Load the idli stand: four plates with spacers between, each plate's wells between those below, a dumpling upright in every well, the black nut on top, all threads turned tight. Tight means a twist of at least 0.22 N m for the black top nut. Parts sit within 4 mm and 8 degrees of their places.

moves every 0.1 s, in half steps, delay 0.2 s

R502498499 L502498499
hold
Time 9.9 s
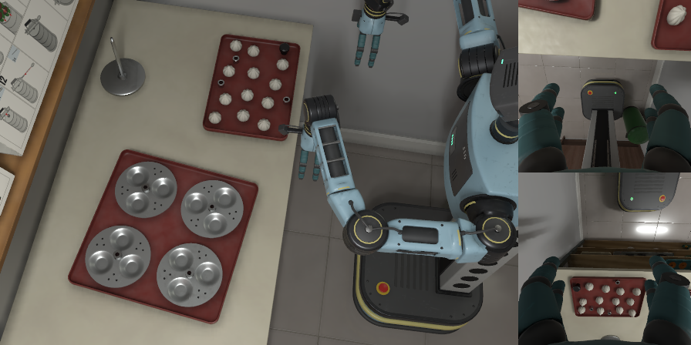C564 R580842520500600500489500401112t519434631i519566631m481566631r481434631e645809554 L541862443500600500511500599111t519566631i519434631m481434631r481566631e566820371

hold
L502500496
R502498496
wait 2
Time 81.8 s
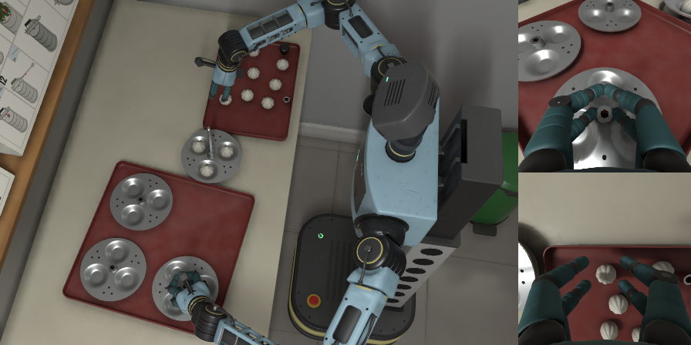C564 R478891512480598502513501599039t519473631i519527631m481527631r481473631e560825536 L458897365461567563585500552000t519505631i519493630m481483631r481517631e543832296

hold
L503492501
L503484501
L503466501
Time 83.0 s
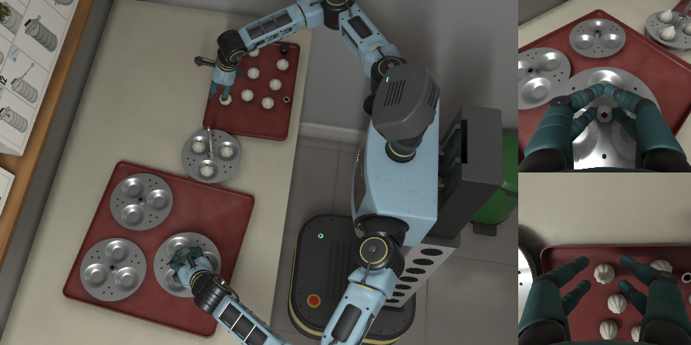C564 R478891513481598503515500599039t519473631i519527631m481527631r481473631e560825536 L460884380462567564586500551000t519505631i519492631m481483631r481517631e540829297

L526482650
L521484627501504502500t500499499
L517488597e449510554
L512492558t500498499
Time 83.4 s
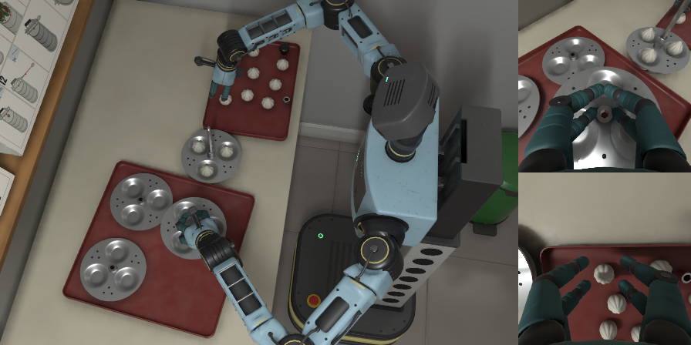C564 R478891513481598503515500599039t519473631i519527631m481527631r481473631e560825536 L463881404464567565587500548000t519505631i519492631m481483631r481517631e528832305

R502498499 L508494528
hold
hold
hold
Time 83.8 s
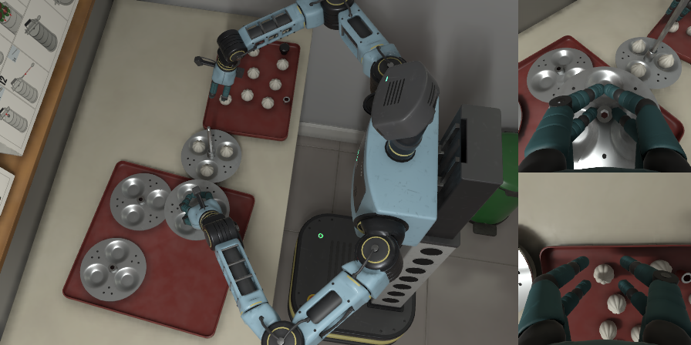C564 R478891513481598503515500599039t519473631i519527631m481527631r481473631e560825536 L465880414464567565588500548000t519506630i519493631m481483631r481517631e522834312

hold
hold
R502498499
L501498497500502500500
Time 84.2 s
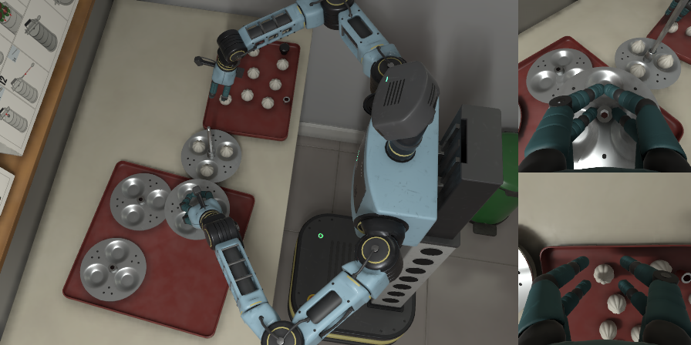C564 R478891513481598503515500599039t519473631i519527631m481527631r481473631e560825536 L465880415464567565588500548000t519506630i519493631m481483631r481517631e522834312

hold
hold
hold
hold
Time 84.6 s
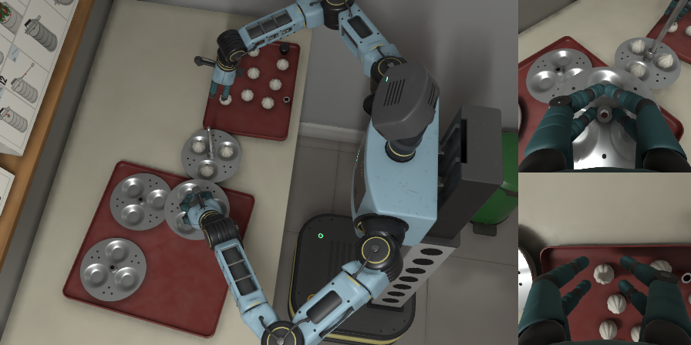C564 R478891513481598503515500599039t519473631i519527631m481527631r481473631e560825536 L465880414465567565588500547000t519506630i519493631m481483631r481517631e522833312

L506468513500508500500
L508434528500516500500
L511392549500528500500
L512364565500538500500
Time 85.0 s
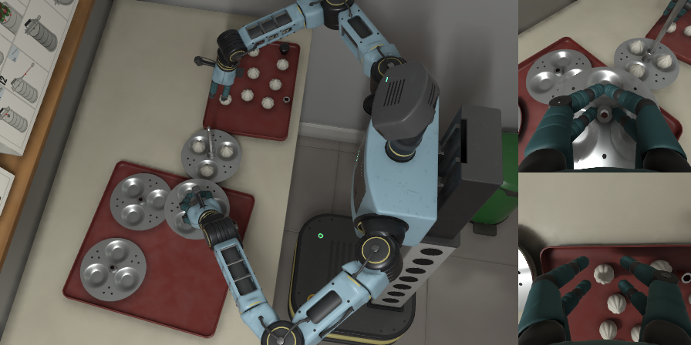C564 R478891513481598503515500599039t519473631i519527631m481527631r481473631e560825536 L465878415466567566589500546000t519506630i519493631m481483631r481517631e522833312

L517348581500546500500
L520346595500550500500
L525362614502554499500
L526384632502558499500
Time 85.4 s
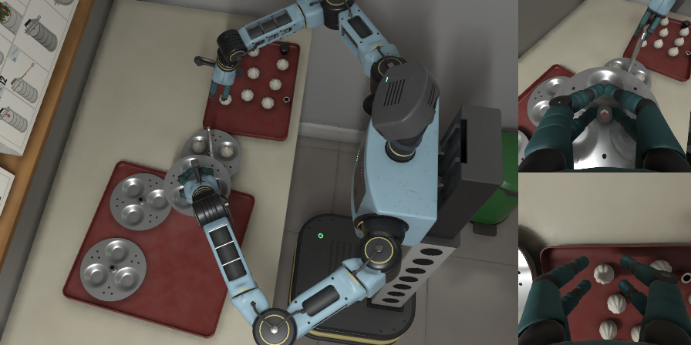C564 R478891513481598503515500599039t519473631i519527631m481527631r481473631e560825536 L466858426480567571596500527000t519506630i519493631m481483631r481517631e516828318

L529428648503558501500
L531468652503554501500
L528508628501542502500
L522532590501528502500
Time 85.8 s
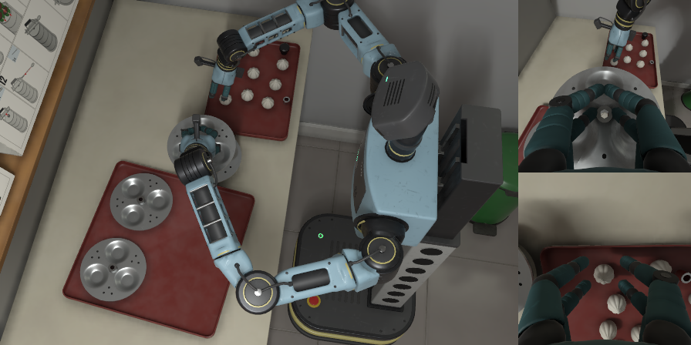C564 R478891513481598503515500599039t519473631i519527631m481527631r481473631e560825536 L470841447503567574600499496000t519506630i519493631m481483631r481517631e506822338

L513544548501514502500
L507550519
L502548503
L502550499
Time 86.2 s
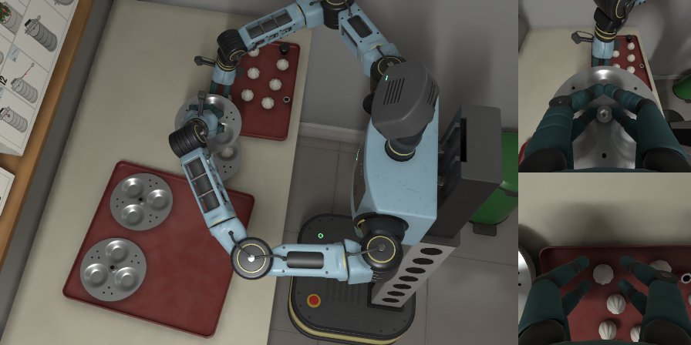C564 R478891513481598503515500599039t519473631i519527631m481527631r481473631e560825536 L474845462515567573598500480000t519506630i519493631m481483631r481517631e504823356

L502556499500500500500
L502568499
L501586497
L501600497
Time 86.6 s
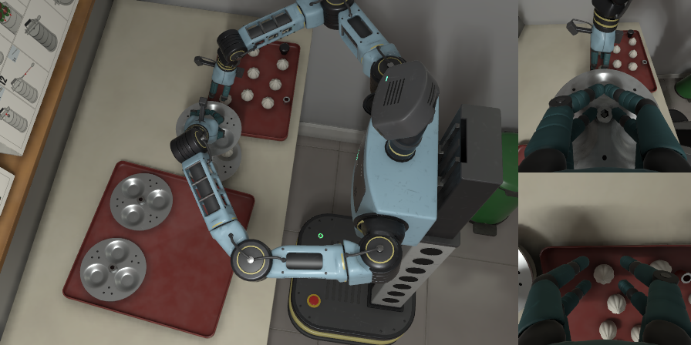C564 R478891513481598503515500599039t519473631i519527631m481527631r481473631e560825536 L474852462515567573598500480000t519506630i519493631m481483631r481517631e504827357

L502610496
L503610498e512544504
L502594496
L502570496
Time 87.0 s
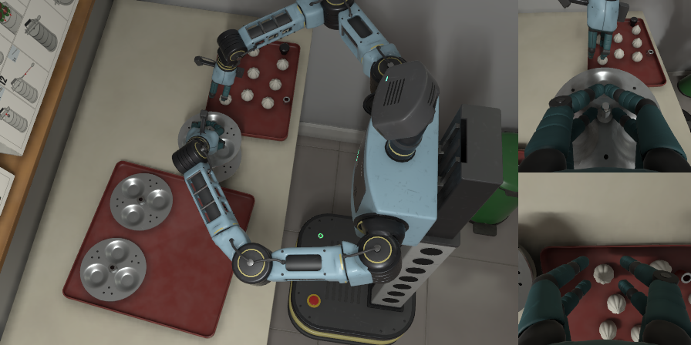C564 R478891513481598503515500599039t519473631i519527631m481527631r481473631e560825536 L474870462516567573598500479000t519506630i519493631m481483631r481517631e505835357

L502544496t500502500i500499499m500502499r500498499
Lt500511501i500491500m500498500r500502500
Lt500516500i500486500m500495500r500505500
Li500487501m500494500r500505500
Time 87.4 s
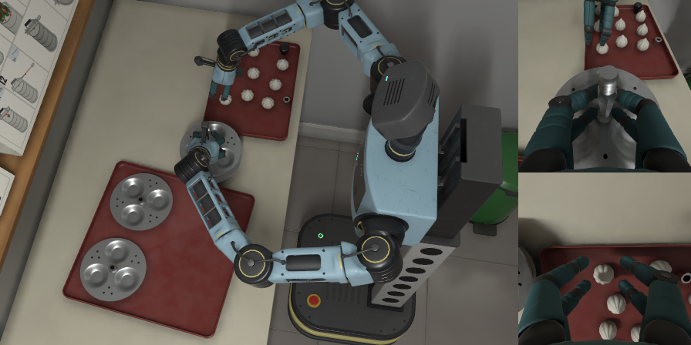C564 R478891513481598503515500599039t519473631i519527631m481527631r481473631e560825536 L474881462515567573598500480000t519507631i519492630m481483631r481517631e507840357

Lt500507500m500494500r500506500
Lm500494501r500506501
Lm500494501r500507501
Lm500494501
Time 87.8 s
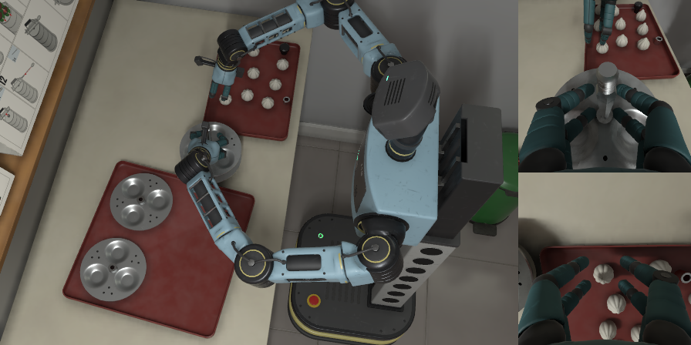C564 R478891513481598503515500599039t519473631i519527631m481527631r481473631e560825536 L474881462515567573598500480027t519522631i519479631m481480630r481519630e507840358

R501508497 L499490487m500494501r500507501
R501526497 L496466470m500494502r500507502
R501542497t500505500i500494500m500496500r500505500 L484442439500496500500
R503550498 L469422407500492500500m500498501r500502501
R503542498t500506500i500494500m500496500r500505500 L449436381500480500500m500502500r500498500
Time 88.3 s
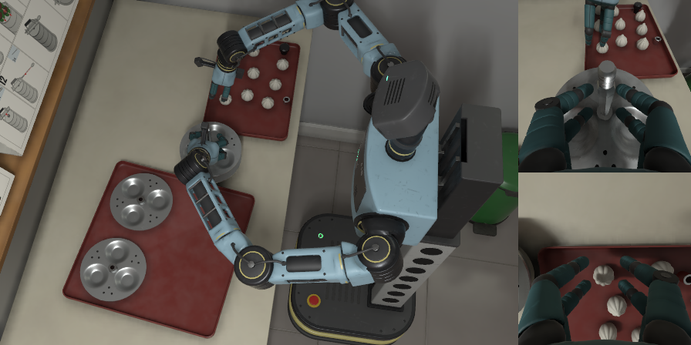C564 R478893513481598503514500599038t519473631i519527631m481527631r481473631e560825536 L473879460515567573598500480028t519522631i519478631m481475631r481525631e507840356

R503526498t500506500i500494500m500496500r500505500 L425470368500464500500m500503499r500496499
Rt500506500i500494500m500496500r500501500 L405504363500452500500m500503499
Rt500506500i500494500m500501500r500499500 L393526362500444500500
Rt500506500i500494500r500499500 L388536362500440500500
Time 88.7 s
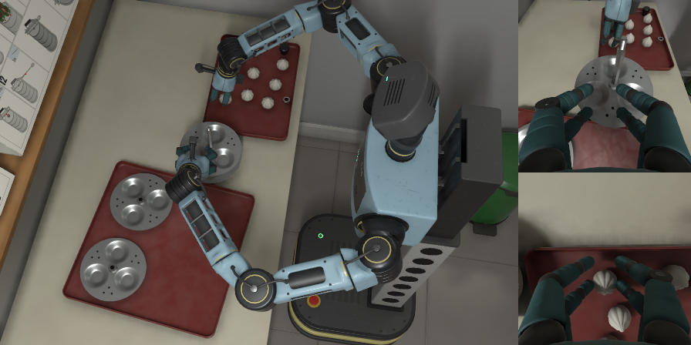C564 R478899513481598503515500599023t519481631i519520631m481523631r481478631e559828535 L464870442506567574600500492028t519522631i519478631m481476631r481524631e507836342

Rt500506500i500494500 L388538362500438500500
Rt500506500i500494500 L388538362500438500500
Rt500506500i500494500 L388538362500438500500
Rt500506500i500494500 L388538362500438500500
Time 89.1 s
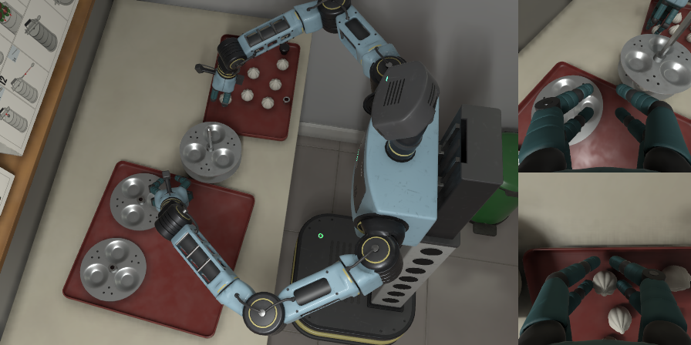C564 R478900513481598503514500599011t519487631i519514631m481525631r481476631e559828535 L448875423485567573598500520028t519522631i519478631m481477631r481523631e512836330

Rt500505500i500494500 L386538363498438501500
Rt500502499i500496498m500496499r500505499 L387538365498438501500
Rt500504497i500493496m500492498r500509498 L390538368498438501500
Rt500502498i500496497m500495499r500506499 L399534379499444503500
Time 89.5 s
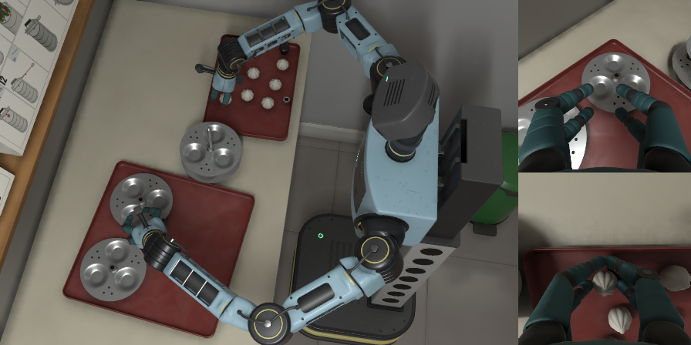C564 R478900513481598503515500599000t519494632i519508632m481525631r481476631e559828535 L428882399460567562584499555028t519522631i519478631m481477631r481523631e515837324

Ri500497498 L415528399499452503500
Rt500501499 L440520429499466503500
L466510460498480501500
hold
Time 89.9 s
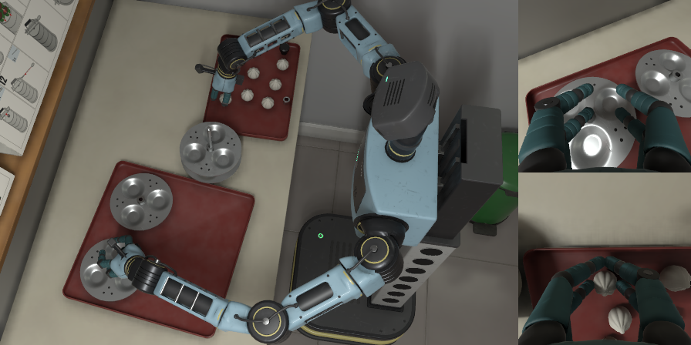C564 R478900513481598503515500599000t519494631i519507631m481524631r481478631e559828535 L413887381445567550566499575028t519522631i519478631m481477631r481523631e514838325

L497500495
hold
hold
hold
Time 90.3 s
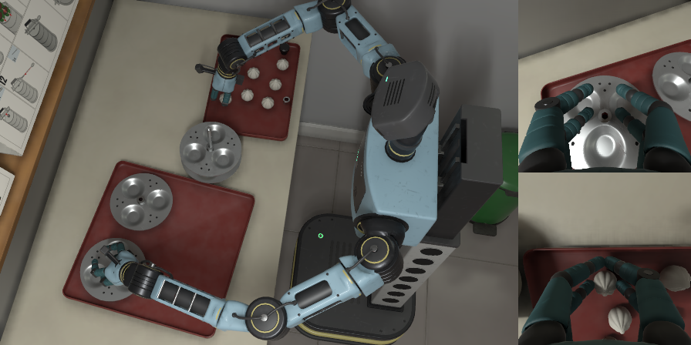C564 R478900513481598503515500599000t519493630i519507630m481524631r481478631e559828535 L409888376441567544560500580028t519522631i519478631m481477631r481523631e513838327

hold
L504498502
hold
hold
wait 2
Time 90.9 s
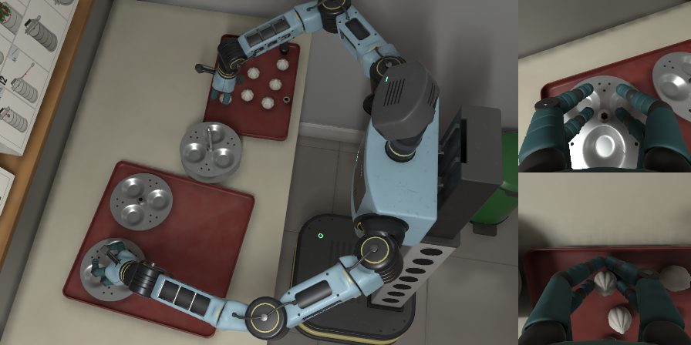C564 R478900513481598503515500599000t519493630i519507630m481523631r481478631e559828535 L409889376440567544560500580028t519522631i519478631m481477631r481523631e513838327

hold
R502490499
R502476499
R500450493500508500500
R500424481500520500500
R499410452500554500500
R494406421500590500500
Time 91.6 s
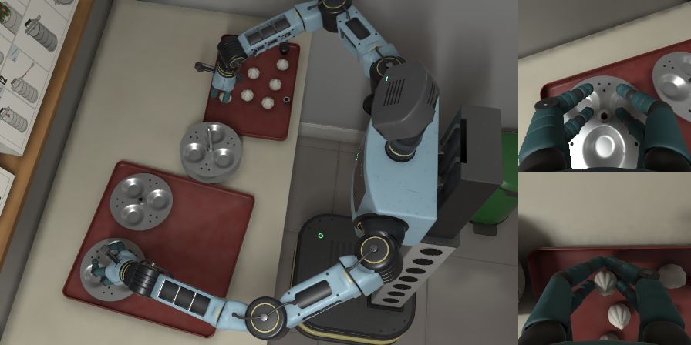C564 R478897513481598503515500599000t519493630i519507630m481523631r481478631e559827535 L409889376440567544560500580028t519522631i519478631m481477631r481523631e513838327

R492414395500620500500e423478458 L502498499
R490420380502634499500e406474442
R489430373502640499500
R489446373502636499500
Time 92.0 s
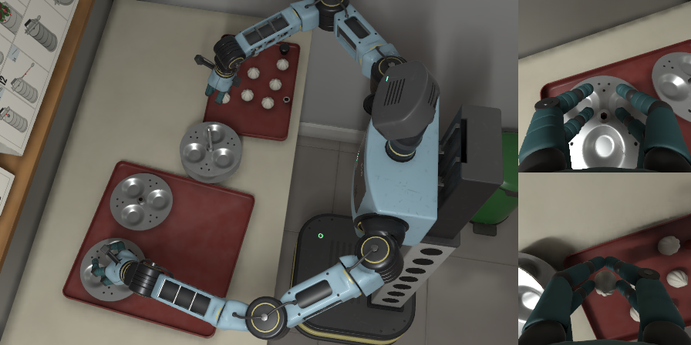C564 R477883503484598509552500586000t519493630i519507630m481523631r481479631e554824533 L409888376440567544560500580028t519522631i519478631m481477631r481523631e513838327

R491484389503612501500
R494524410501580502500
R495548442500546500500
R500552469
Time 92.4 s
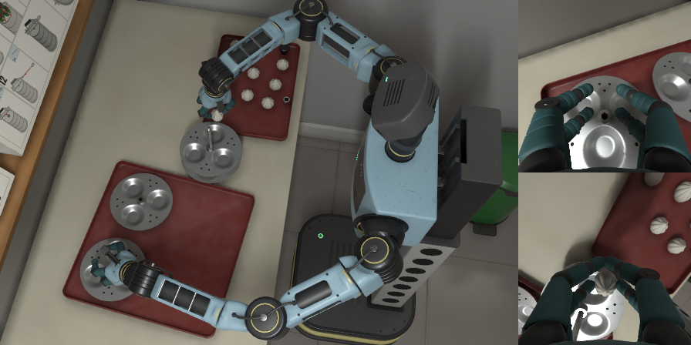C564 R475874484495598518596499530000t519493630i519507630m481523631r481479631e539821521 L408889376440567544560500580028t519522631i519478631m481477631r481523631e513838327

R500536488
R502520496
hold
hold
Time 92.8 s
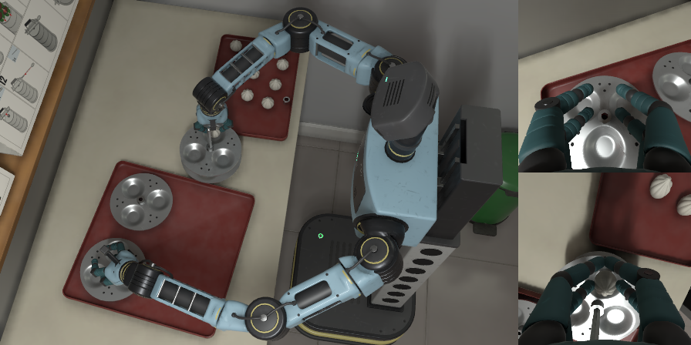C564 R475881476499598519600499510000t519493630i519507630m481523631r481479631e534824515 L408889376440567544560500580028t519522631i519478631m481477631r481523631e513838327

hold
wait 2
R503502501
R503504501r500503499
Rt500496500i500503500m500498500r500501499
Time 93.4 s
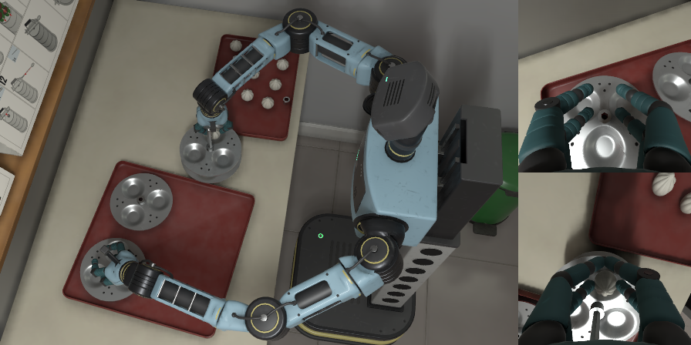C564 R475882476499598519600499510000t519493630i519507630m481523631r481479631e534825515 L409889376440567544560500580028t519522631i519478631m481477631r481523631e513838327

R503496501t500486501i500513501m500502500r500497500
R505470509t500481501i500520501m500504500r500495500
R510446524498496501500t500484500m500504500r500495500
R528456562496482500500t500491500i500511500
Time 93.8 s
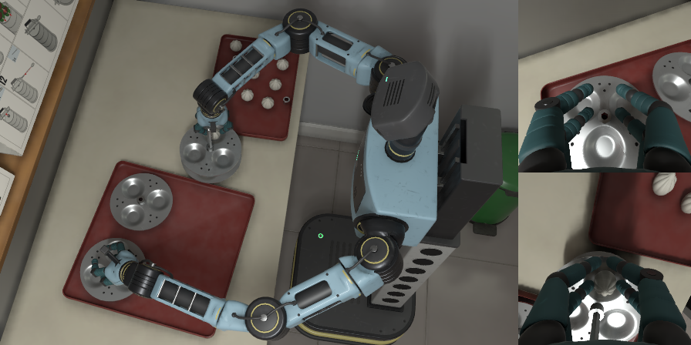C564 R475883476499598519600499510012t519485631i519513631m481524631r481477631e534825515 L408889376440567544560500580028t519522631i519478631m481477631r481523631e513838327

R552486602493466500500
R569524633492452498500
R579548649491446496500
R581560649491444496500
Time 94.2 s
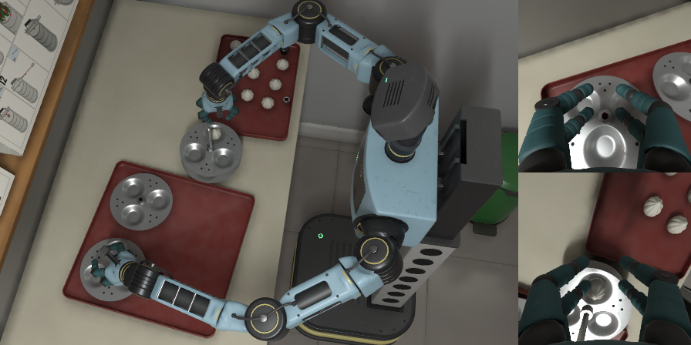C564 R479877486496599516598500520038t519473631i519527631m481527631r481473631e540823522 L408889376440567544560500580028t519522631i519478631m481477631r481523631e513838327

R578562644491446496500
R569554622492452495500
R555542598495462496500
R535526561498476497500
